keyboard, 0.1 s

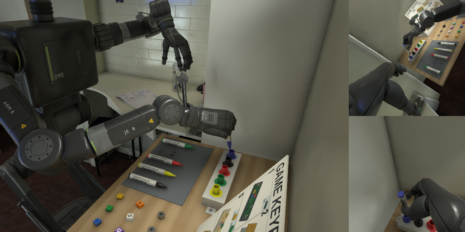R 164 366 661, 44 67 61, 89 -22 -40, 4, tips 13 33 124, 16 59 126, 7 45 63, -10 42 56, -22 41 51. L -4 247 935, 0 100 -1, -60 1 80, 96, tips 15 12 123, 21 -106 124, 4 -106 125, -13 -107 122, -28 -104 102. Base. Camera 513, 0 45 89, 100 -1 0

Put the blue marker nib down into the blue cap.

R> d4 s2 i4 e3 j1 x4
